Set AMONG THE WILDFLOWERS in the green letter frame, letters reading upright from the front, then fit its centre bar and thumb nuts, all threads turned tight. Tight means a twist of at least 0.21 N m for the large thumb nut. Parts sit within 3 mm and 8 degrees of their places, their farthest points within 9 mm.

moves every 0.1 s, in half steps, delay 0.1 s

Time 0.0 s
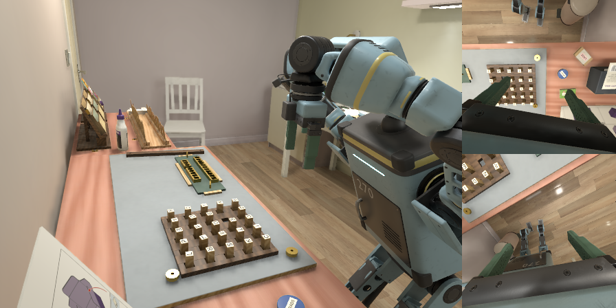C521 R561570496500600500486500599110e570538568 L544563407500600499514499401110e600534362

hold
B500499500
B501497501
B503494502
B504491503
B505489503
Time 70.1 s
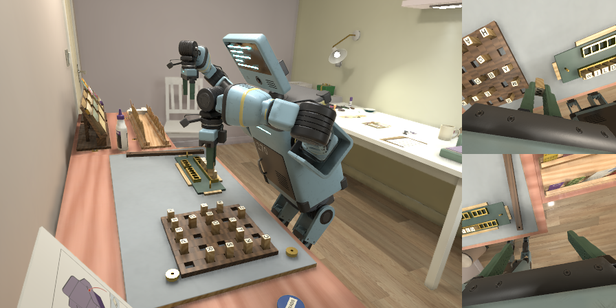C521 R454570616500600500461500592110e483551678 L491599479500600499526501596016e557551438

L480496605500538500500e438482542
L479496603500538500500e436482550
L479498603501538499500e436488552
L479498606503538500500e438488559
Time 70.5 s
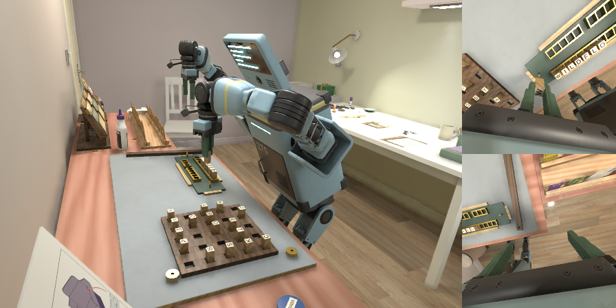C521 R454570616500600500461500592110e483551678 L487598502500600499553501585016e544546448

L479496606501536501500
L480496605500536500500
L479498603500538500500
L479500603501538501500
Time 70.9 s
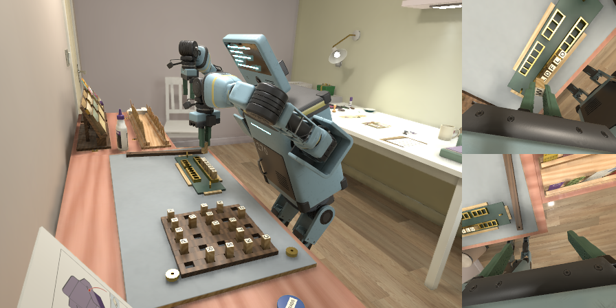C521 R454570616500600500461500592110e483551678 L483598522500600499573501569016e530544462

L479506600501536501500e452502576
L482526586501532501500e459506569
L489550568501528501500e462522552
L494558537500518500500
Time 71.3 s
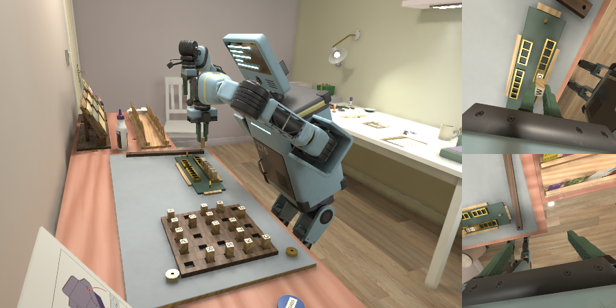C521 R454570617500600500461500592110e483551678 L478601545500600499590501544016e519545479

L497552508500510500500
L499542499
L500534497
L500528500
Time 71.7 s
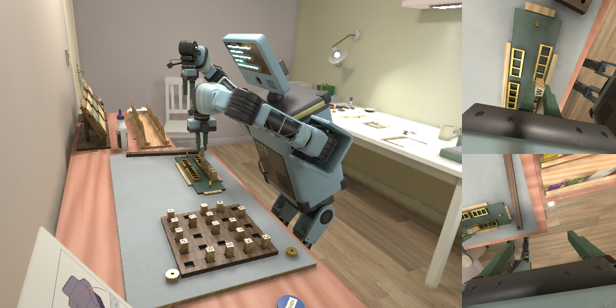C521 R454570616500600500461500592110e483551678 L477612548500600500593500538016e515551482

L500526500
L501518499
hold
hold
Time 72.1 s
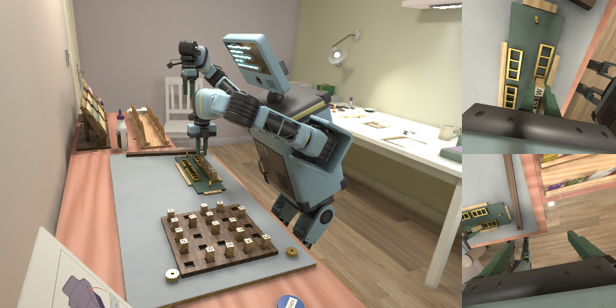C521 R454570616500600500461500592110e483551678 L478617548500600500593500538016e513553481

hold
L500512500
L500524500
L500526500
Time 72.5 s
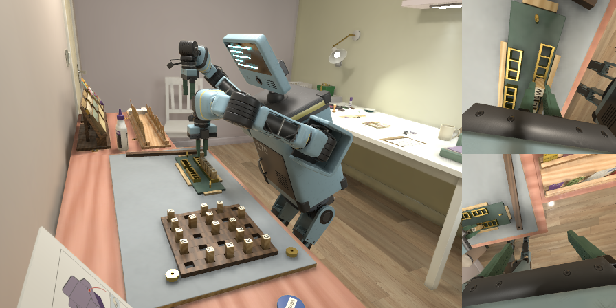C521 R454570617500600500461500592110e483551678 L478618548500600499593500538016e513554481

L500520500500500500517
L500512500
hold
hold
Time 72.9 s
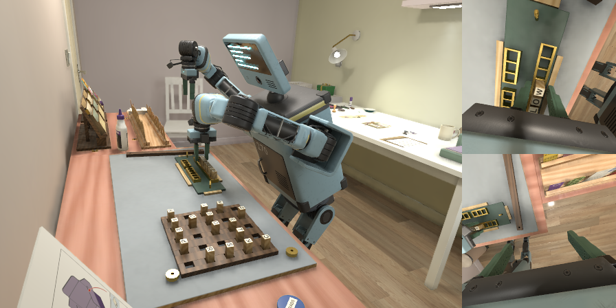C521 R454570616500600500461500592110e483551678 L478622548500600500593500538033e512556481

L500496500
L500478500
L500460492
L499460462500492500500
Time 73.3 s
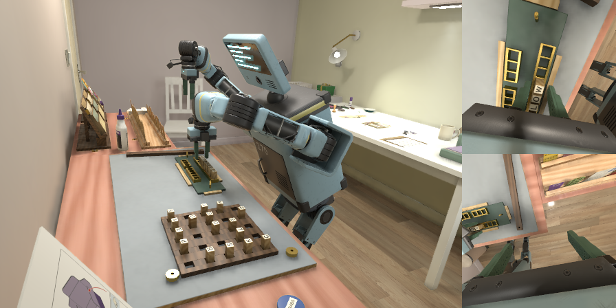C521 R454570616500600500461500592110e483551678 L478619548500600499593501538033e513555481

L499472428500482500500
L497484409500464500500e540484438
L499496405500446500500
L499500405500434500500
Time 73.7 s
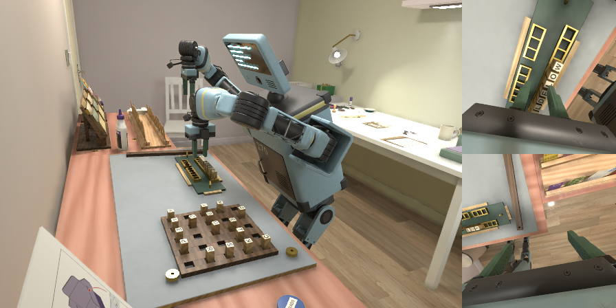C521 R454570616500600500461500592110e483551678 L477614532499600499583501556033e519551471

L499502402500430500500
L499500402500428500500
L499500402500428500500
L497500404499428499500e545492460
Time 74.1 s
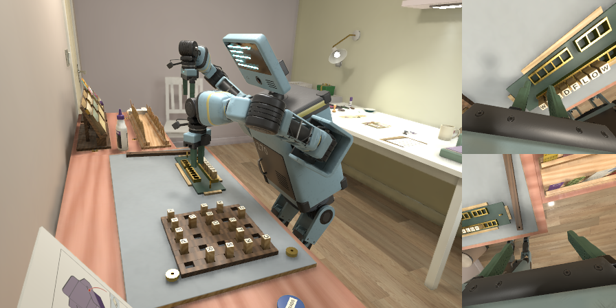C521 R454570616500600500461500592110e483551678 L477614511499600500543500590033e529551458

L497502404499428499500
L497500404500426500500
L499502402500428500500
L499502402499428499500
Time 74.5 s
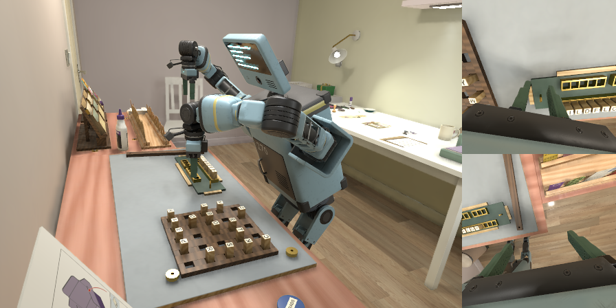C521 R454570617500600500461500592110e483551678 L476614490500600500488500599033e539550449

L499500402497428500500
L497500404499428501500e534498480
L499500405500428500500
L499500405500428500500e524516479
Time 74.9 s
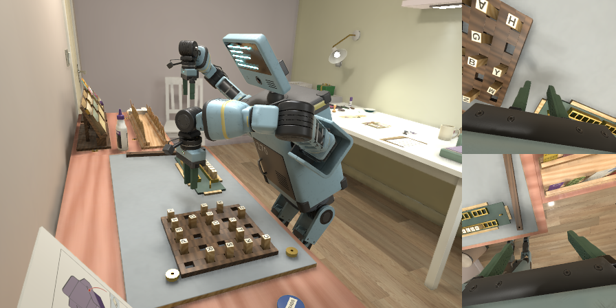C521 R454570616500600500461500592110e483551678 L476615469500600500438500578033e547551443

L499502402500428500500e521526476
L499504402499428499500
L499500402497426500500
L499502405499428501500
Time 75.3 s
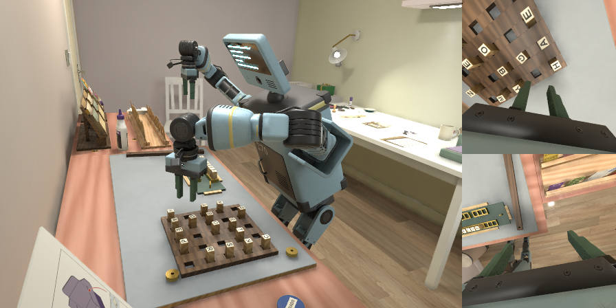C521 R454570616500600500461500592110e483551678 L475615447501600500406501534033e551555439

L499502405500428500500
L497504407500432500500e493524493
L499506414499438501500
L500512435499454499500
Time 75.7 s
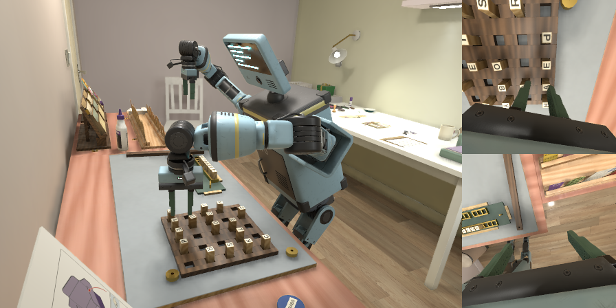C521 R454570616500600500461500592110e483551678 L475615427500600500402500481033e551559437

L499514459499472499500
L497510480499486501500
L499504493499496501500
hold
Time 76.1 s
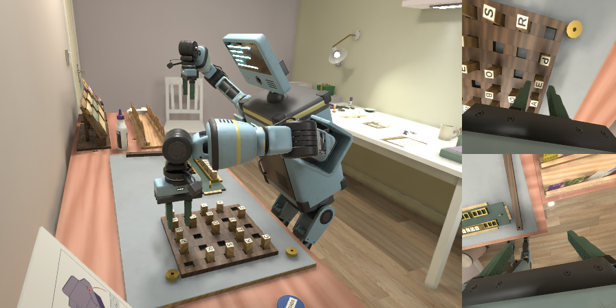C521 R454570617500600500461500592110e483551678 L475618419500600500408500462033e549561437

hold
L501516501
L501532501
L500534500
L499526499500500500467
